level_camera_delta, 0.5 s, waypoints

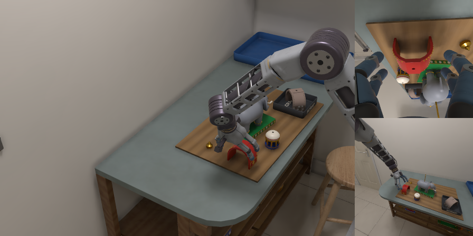R 166 1036 1282, 28 88 38, -79 -1 61, 107, tips 18 -62 147, 18 61 147, -18 61 147, -18 -62 147. Base. Camera 1131, -3 58 82, 100 5 0

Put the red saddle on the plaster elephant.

R516547519500499500501t500500500i500501500m500501500r500499500 B500500500
